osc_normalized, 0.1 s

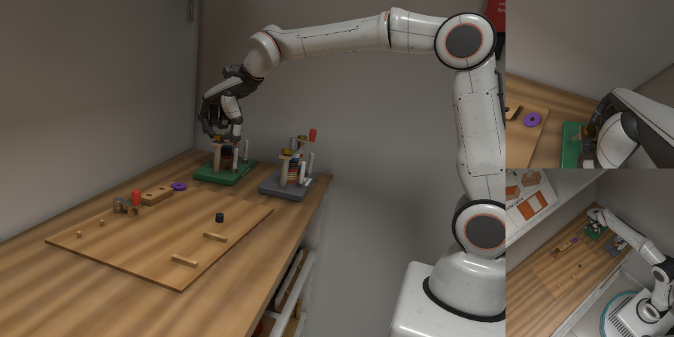R 715 -56 975, -1 -3 -100, 95 -33 0, 18, tips 24 39 154, 24 95 156, 9 62 104, -14 57 91, -30 56 84. Base. Camera 168 930 1276, 39 -87 -31, -90 -43 9

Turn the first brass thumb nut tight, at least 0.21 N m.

[0.002, 0.001, -0.002, -0.002, 0.006, 0.158, 0.75, 0.000, 0.000, 0.000, 0.000, 0.000, 0.000, 0.000, 0.000, 0.000, 0.000, 0.000, 0.000, 0.000, 0.000, 0.000, 0.000, 0.000, 0.000]
